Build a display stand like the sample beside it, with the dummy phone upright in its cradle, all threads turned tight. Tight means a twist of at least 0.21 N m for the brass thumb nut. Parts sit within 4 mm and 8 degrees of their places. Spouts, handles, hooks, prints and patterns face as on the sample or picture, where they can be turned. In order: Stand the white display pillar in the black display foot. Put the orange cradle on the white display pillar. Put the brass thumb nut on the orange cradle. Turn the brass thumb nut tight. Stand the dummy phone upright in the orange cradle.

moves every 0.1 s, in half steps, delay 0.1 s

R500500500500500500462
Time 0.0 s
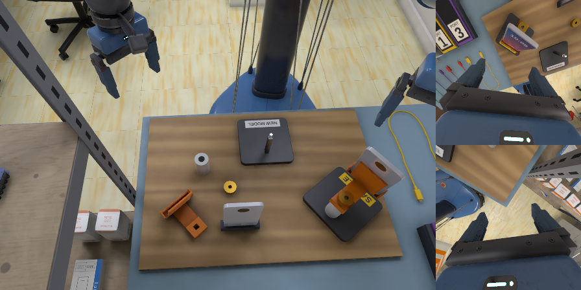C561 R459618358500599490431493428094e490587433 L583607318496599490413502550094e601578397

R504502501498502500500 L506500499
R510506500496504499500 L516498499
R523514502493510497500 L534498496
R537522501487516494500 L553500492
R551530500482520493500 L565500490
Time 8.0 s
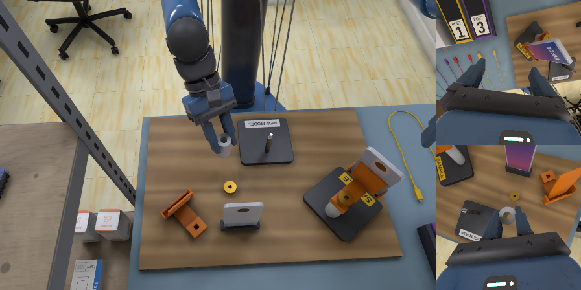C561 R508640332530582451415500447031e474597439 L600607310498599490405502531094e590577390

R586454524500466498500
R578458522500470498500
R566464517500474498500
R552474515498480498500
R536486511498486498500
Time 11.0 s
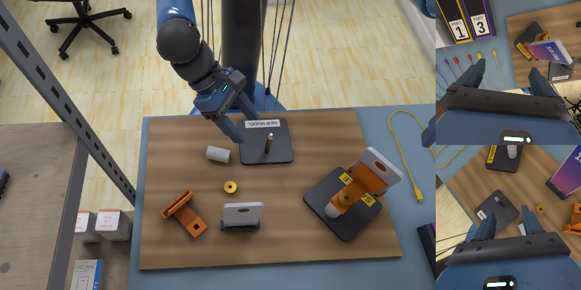C561 R516637339557577472453502412056e474596435 L600607311498599489405502531094e590577390

R418532502494474492500
R428528501494478492500
R446526499494484494500
R464526499496488496500
R484526500498492498500
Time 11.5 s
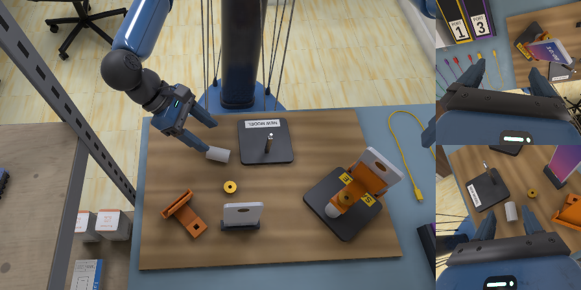C561 R497645339568571480472500404056e471596430 L600607310498599489405502531094e590577390

R500524500
R504514498
hold
hold
hold
R504512500
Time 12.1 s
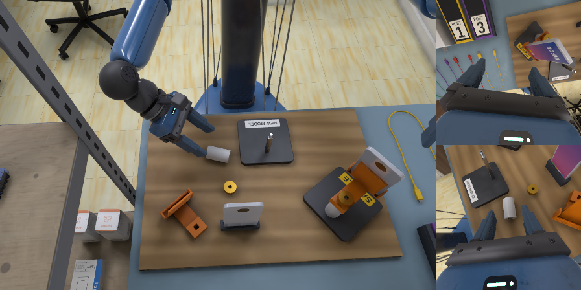C561 R496649339568571482474500403056e471596427 L601607310498599490405502531094e590577390

R510526498
R516536494
R518542494
R516540496
R512530498500500500467
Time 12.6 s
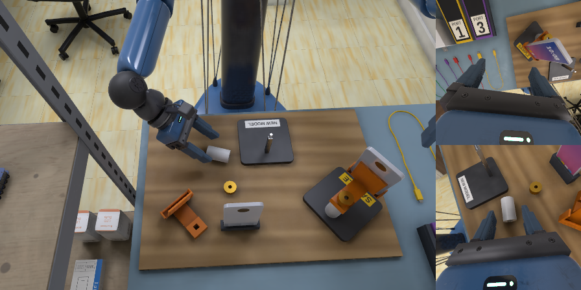C561 R499657338569571482474500403056e471595425 L600607310498599489405502531094e590577390

R506516498
R502506500
hold
hold
hold
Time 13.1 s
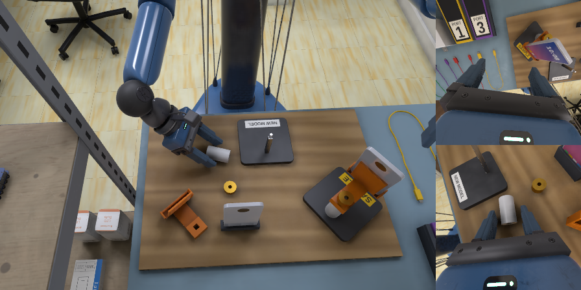C561 R501661338569571482474500403045e471595423 L600607310498599489405502531094e590577390

hold
hold
hold
R500486500
R500470500
R504452500494496504500
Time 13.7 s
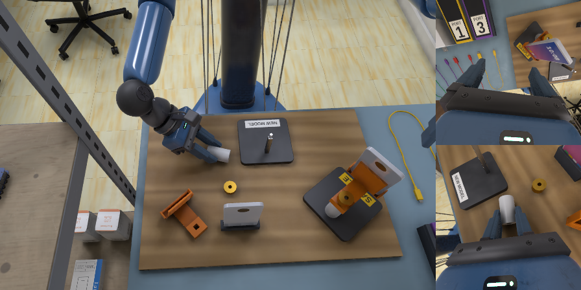C561 R501660338569571482474500403031e471595424 L600607310498599490405502531094e590577390

R508440500488492506500
R514438500480488512500
R518444502472482517500
R524444502462474523500
R530444501455468529500
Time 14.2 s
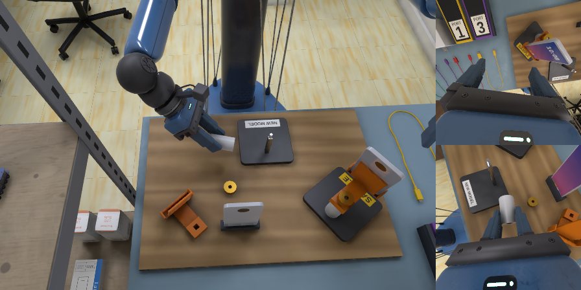C561 R503646338563574477484483403031e473596431 L600607310498599490405502531094e590577390

R532450501455466533500
R532456501455464535500
R532466501455464537500
R532474501457464539500
R530478501461464541500
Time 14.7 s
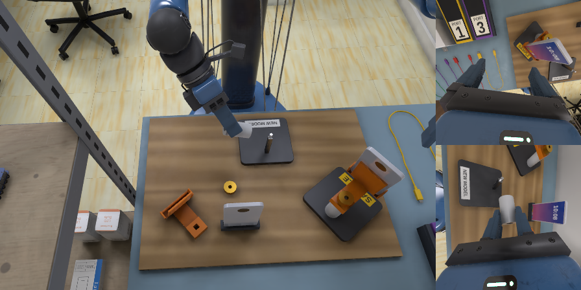C561 R512633338548579463526446420031e474597439 L600607310498599490405502531094e590577390

R530480501461464541500
R530482503463464543500
R532484503465464545500
R532484501467464547500
R530488501471464547500
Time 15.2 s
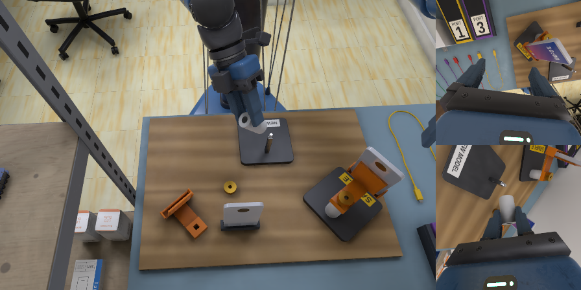C561 R520628338530579447572445458031e473597442 L600607310498599490405502531094e590577390

R530492501473464549500
R530496503473466549500
R528498503477470546500
R524500502481474542500
R518506502487480532500
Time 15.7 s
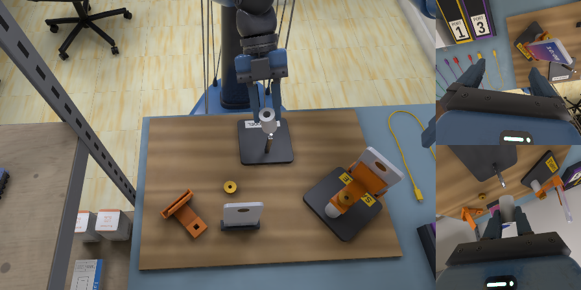C561 R529626338514574434598480498031e474597440 L600607310498599490405502531094e590577390

R512510500492486524500
R506516500496492514500
R504520500498498506500
R500514502
R500504502
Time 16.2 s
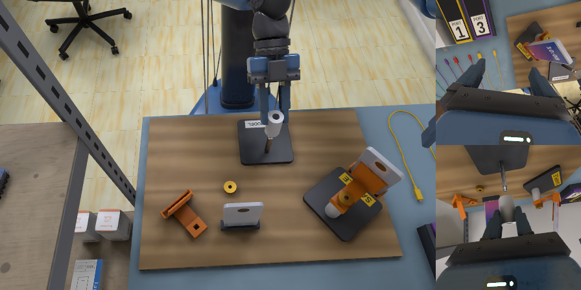C561 R532630339507571430600500510031e475597439 L600607310498599490405502531094e590577390

hold
hold
R502506500
R502514500
R500520502
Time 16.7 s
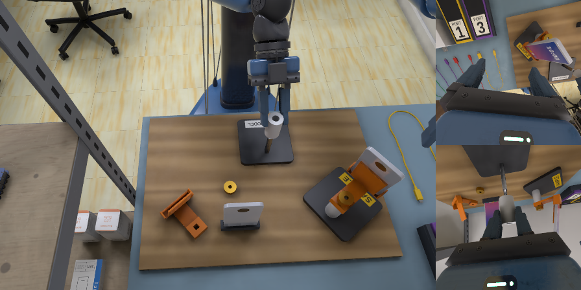C561 R532631339507571430600500510031e475597439 L600607311498599489405502531094e590577390

R500522502
R500522500
R500524500
R500534500
R500546502
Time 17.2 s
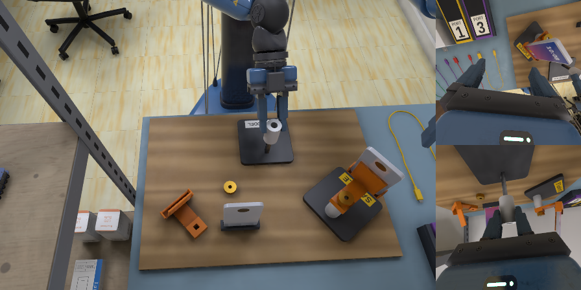C561 R532638339507571430600500510031e475597440 L600607311498599489405502531094e590577390

R500552502
R500552500
R500542500
R500528502
R500520502
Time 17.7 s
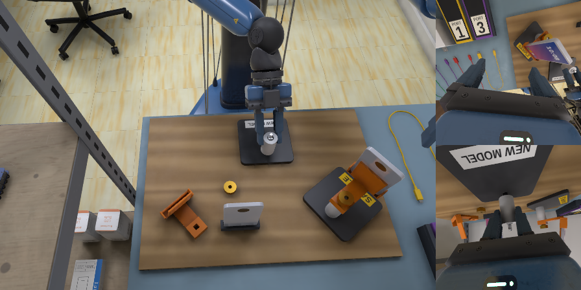C561 R532651339507571430600500510031e475597439 L600607310498599489405502531094e590577390

R500514500
R500508500
hold
hold
R500500500500500500513
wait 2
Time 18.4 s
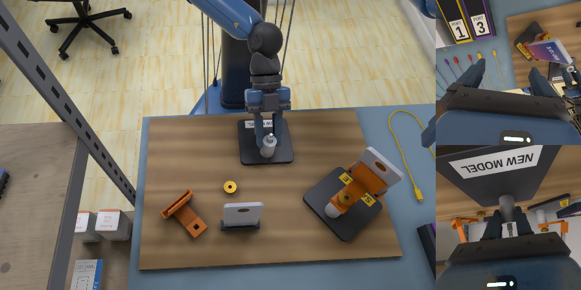C561 R532654339507571430600500510031e475597439 L600607311498599489405502531094e590577390

hold
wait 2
R500498502
R500488506
R498474512
R496454518500498500500
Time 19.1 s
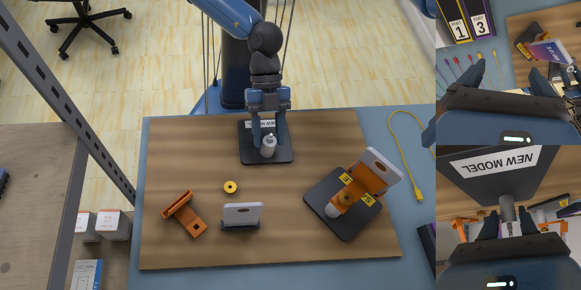C561 R532653339507571430600500510044e475597439 L600607310498599490405502531094e590577390

R492438522502498500540
R484440510504496502500
R474450489506492504500
R461458471508488506500
R449458459510484506500
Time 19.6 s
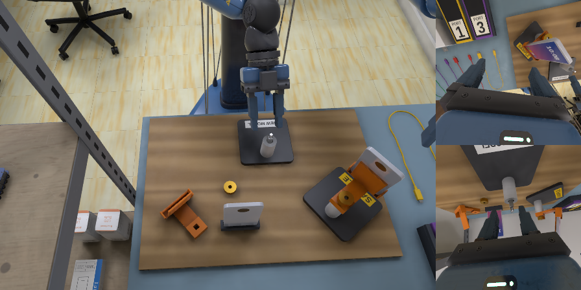C561 R528639342509573432599501514044e472597443 L600607311498599489405502531094e590577390

R437460451514480506500
R429464445514478508500
R425470442514474508500
R423478440514472508500
R421486440514472508500
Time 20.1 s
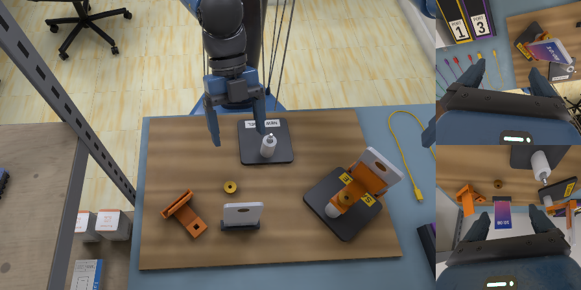C561 R511629328516581444594504533084e475596435 L600607311498599489405502531094e590577390

R421490440514474506500
R423496440514472504500
R425502442512472504500
R435506451510476504500
R447510461508482502500
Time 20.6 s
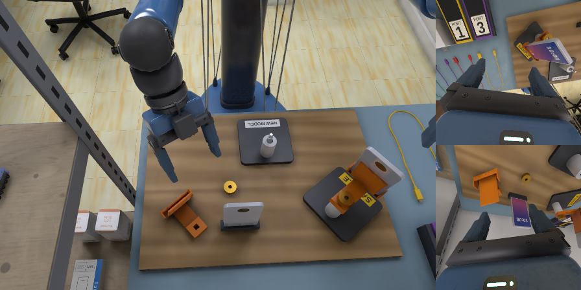C561 R490627312525588461582502558084e474592413 L600607310498599489405502531094e590577390

R465516471506486502500
R478520480504490502500
R492524488
R500524492
R504516496
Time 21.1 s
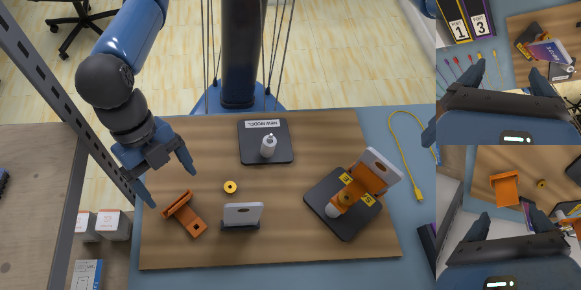C561 R481632304529591469574500567084e470588402 L600607310498599489405502531094e590577390

hold
hold
hold
R500508500
R504516498
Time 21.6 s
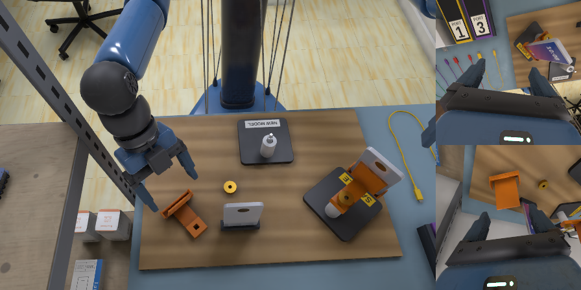C561 R481634303528591468574500567084e470588401 L600607310498599490405502531094e590577390

R506528494
R508538492
R508538492
R508534492
R506528492
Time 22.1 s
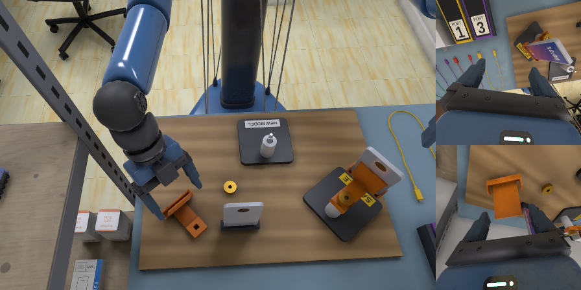C561 R483643302528591469574500567084e471587400 L600607310498599489405502531094e590577390

R504520496500500500467
R502510498
R502504500
hold
hold
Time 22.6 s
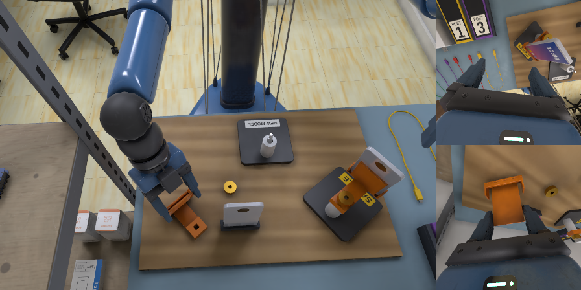C561 R484647300528591469574500567060e471586398 L600607310498599490405502531094e590577390

R500500500
hold
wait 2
R500488500
R500474502
R504456504500502500500
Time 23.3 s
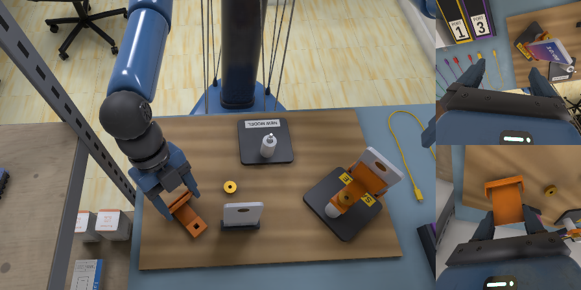C561 R484645300528591469574500567059e471586399 L600607310498599490405502531094e590577390

R510440510500504500500
R520438522500508500500
R531446533502512500500
R543450543502518500500
R553448551502522502500
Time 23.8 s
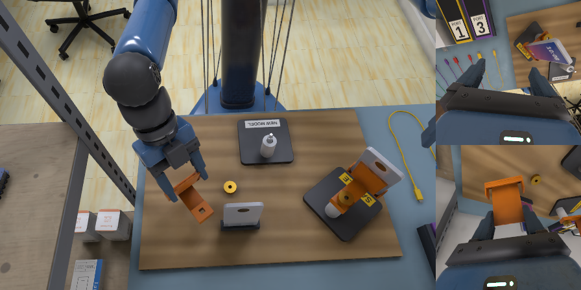C561 R489631306525591467579500561059e473589404 L600607310498599490405502531094e590577390

R559452559502524502500
R563460563502526500500
R565468565502526500500
R565474567502526500500
R567480567500528500500
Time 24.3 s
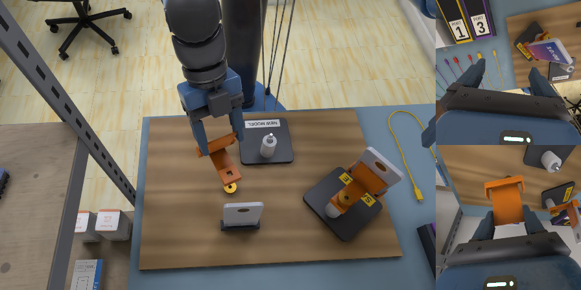C561 R506619323515592463592500540059e479593416 L601607310498599490405502531094e590577390

R567486567498528498500
R567490567498528498500
R565496565500526500500
R559502559500524500500
R549506549498520498500
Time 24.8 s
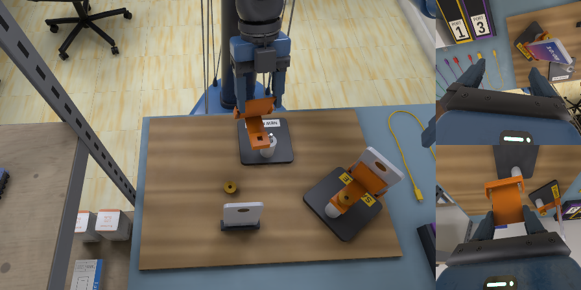C561 R524617341505591459599501514059e482595427 L600607311498599490405502531094e590577390

R535510537498514498500
R522512524500510498500
R512518512
R504522504
R502514502
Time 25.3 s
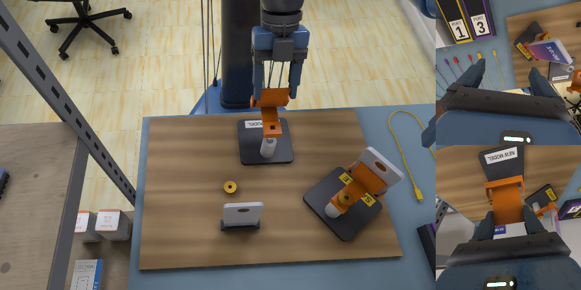C561 R531621349502591458600500504059e482596430 L600607310498599489405502531094e590577390

hold
hold
hold
R500494500498500500500
R500490500
R498494502494500500500
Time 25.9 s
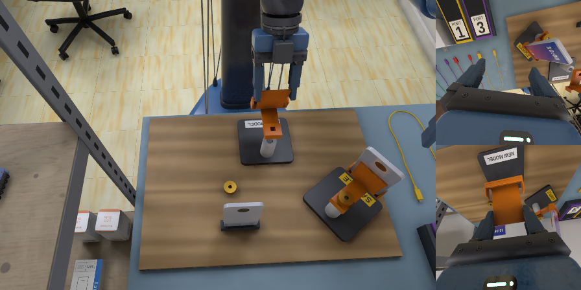C561 R531621349502590457600500504059e482596431 L600607310498599490405502531094e590577390

R498500504488500498500
R500502506486498498500
R500502504486498498500
R498510502
R500516502
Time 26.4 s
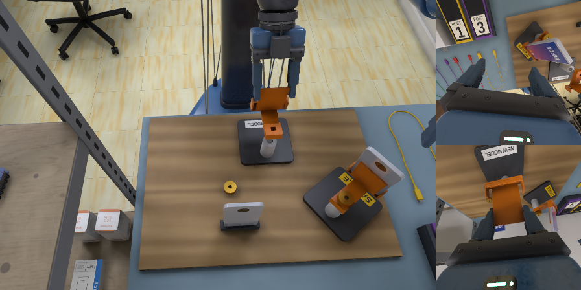C561 R531622350504586448600499505059e478596435 L600607311498599489405502531094e590577390

R500520500
R500520500
R500520500
R500528502
R498534498
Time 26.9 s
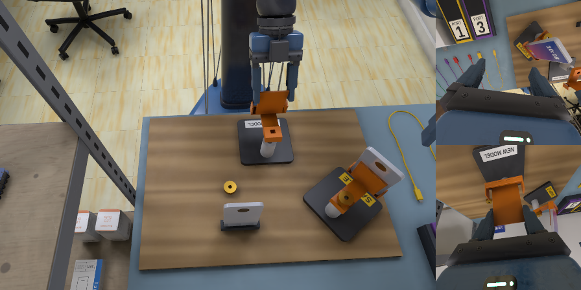C561 R531625350504584446600498505060e477596437 L600606311498599489405502531094e590577390

R498536494
hold
R498532488
hold
hold
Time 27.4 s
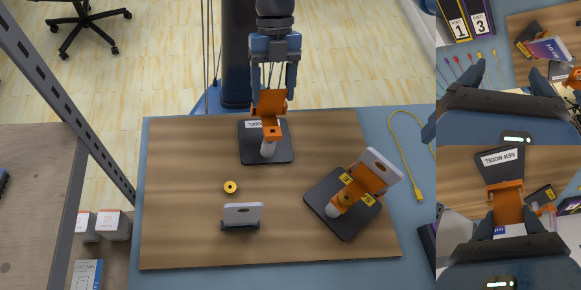C561 R531626352504584447600498505060e476597438 L600606312498599489405502531094e590577391

R498516488504500500500
R500506492502500500500
R500496496
R500488502
R500484502510500500500
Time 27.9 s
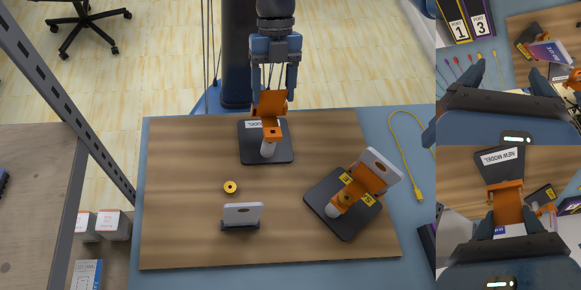C561 R531626351504585447600498505060e476597438 L601607310498599490405502531094e590578390

R502486500518500502500
R502488494524500502500
R500490490526500503500
R500492490522500502500
R500494494514500502500
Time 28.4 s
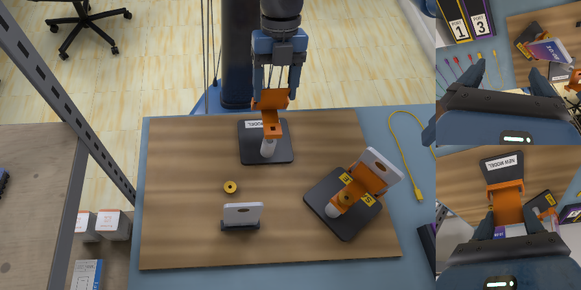C561 R531623350503593464600499505060e482596430 L600607311498599489405502531094e590577390

R500496498
hold
hold
hold
hold
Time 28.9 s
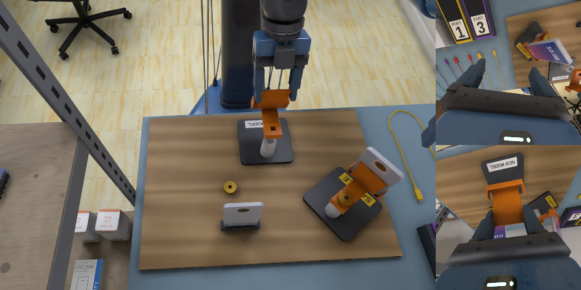C561 R532622349502595468600500505060e484595427 L600607311498599489405502531094e590577390

R498504500502498500500
R498510500
R498512500500498500500
R498510502
R498510502
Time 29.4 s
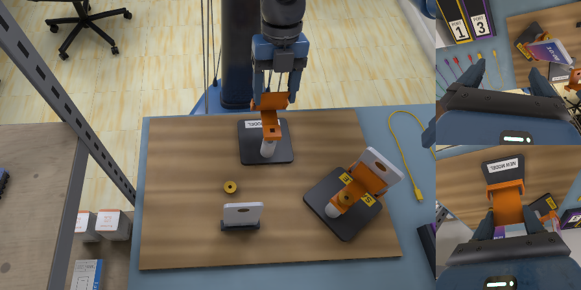C561 R531624349502595469600500506060e484595427 L600607310498599490405502531094e590577390

R500510500
R500510500
R500510500
R500510500
R500510500
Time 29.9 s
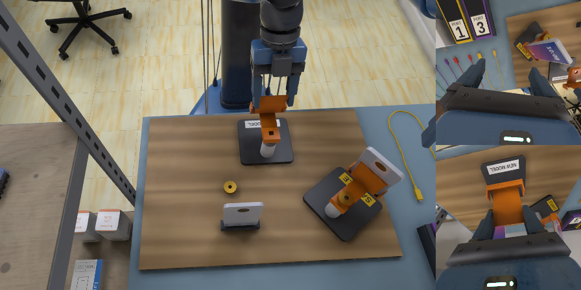C561 R531627349502595469600500506060e483595428 L600607310498599490405502531094e590577390

R500512502
R500512502
R500510500
R500508500
R500506500
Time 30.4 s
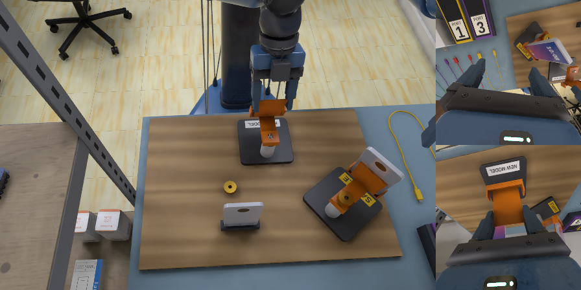C561 R531630349502595469600500506060e483595429 L600607311498599489405502531094e590577390

hold
hold
R500500502500500500513
hold
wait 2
R500498500
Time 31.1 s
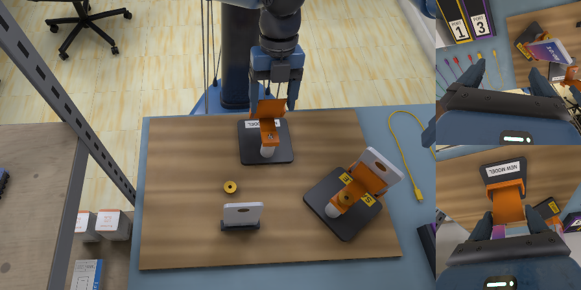C561 R531631349502595469600500506073e483595429 L600607310498599490405502531094e590577390

R500486500
R500472500
R498452500
R498436498500496500482
R496446494502488504500
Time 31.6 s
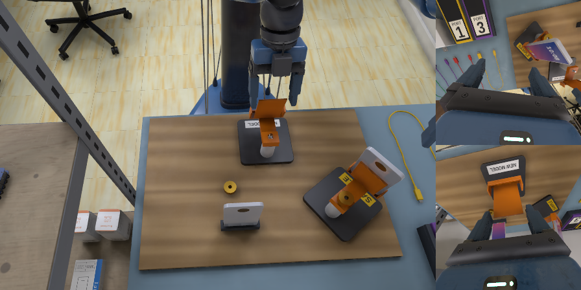C561 R531625349502595469600500506073e483595428 L600607310498599490405502531094e590577390

R492468490504482508500
R488484482504472510500
R484496478506460512500
R481502472508448514500
R479506468508440516500
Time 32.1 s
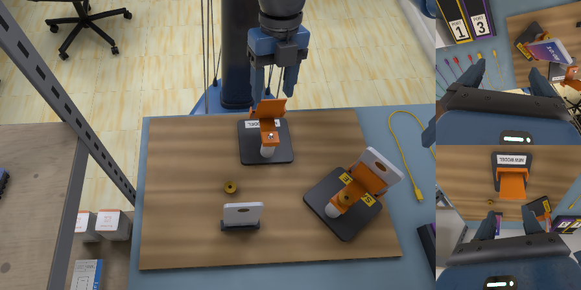C561 R529617346502596472596506529055e486594422 L601607311498599489405502531094e590577390

R477510464508436516500
R475516463508434516500
R475520463508432516500
R475522463508432514500
R475522463510432512500
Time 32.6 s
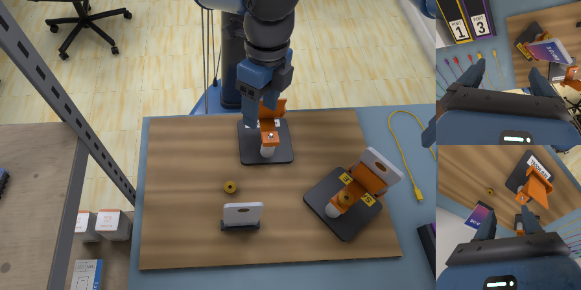C561 R522620336502598481560514579055e487591413 L600607310498599489405502531094e590577390

R475526463510430512500
R475532463508430510500
R475538463508430508500
R475550465508432506500
R477560466508434504500
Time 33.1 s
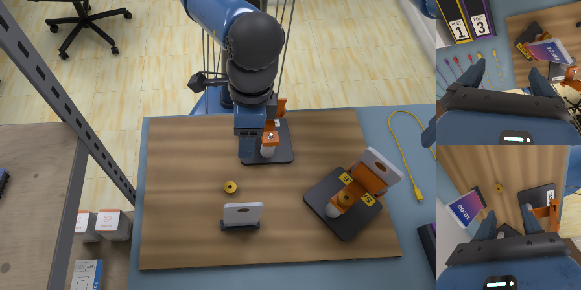C561 R515629325501600491498509600055e487588404 L600607310498599489405502531094e590577390

R479564468508442504500
R483564474506450502500
R486558482504460502500
R490550486502470500500
R494540492502482500500
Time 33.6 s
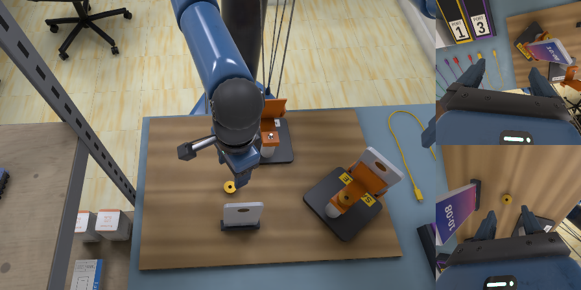C561 R510646318500600499449501586055e487583395 L600607310498599489405502531094e590577390

R496530496
R498516500
R500504500
hold
hold
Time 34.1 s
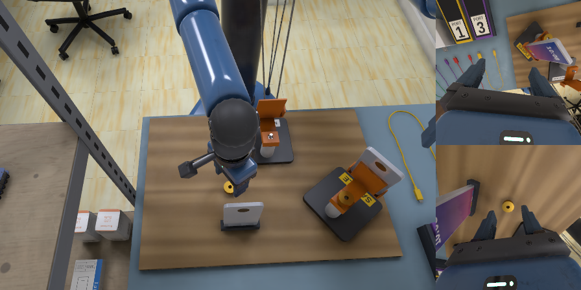C561 R509653316500600500442500581055e487581392 L600607310498599490405502531094e590577390

hold
R500510500
R500522500
R500532500
R500538502
R498534502
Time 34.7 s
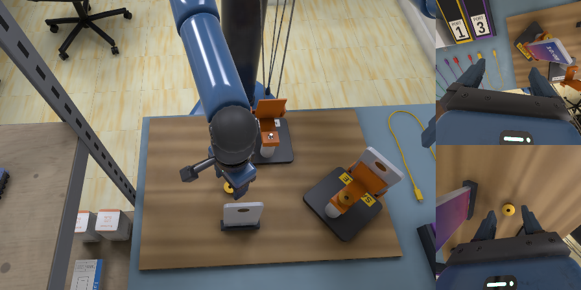C561 R509659316500600500442500582055e488580391 L600607310498599489405502531094e590577390

R500524500500500500466
R500514500
R500506500
hold
hold
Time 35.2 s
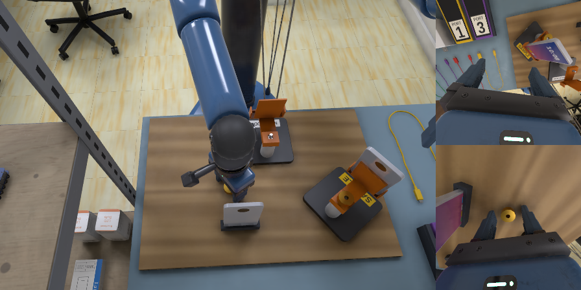C561 R509664316500600500442500582049e488579389 L600607310498599489405502531094e590577390

hold
hold
hold
hold
R500488500
R500474502500498500500
